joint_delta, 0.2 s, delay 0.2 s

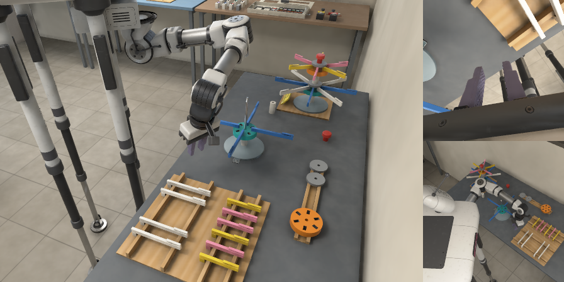R joints 23 103 94 106 66 90 -60, 338 -419 926, -10 24 -97, -92 -39 0, 28. Torso joints 627. Base. Camera 187 -1162 1538, 21 76 -61, 96 -27 -1

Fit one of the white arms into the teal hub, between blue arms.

R586479549486507382205500 B500500500
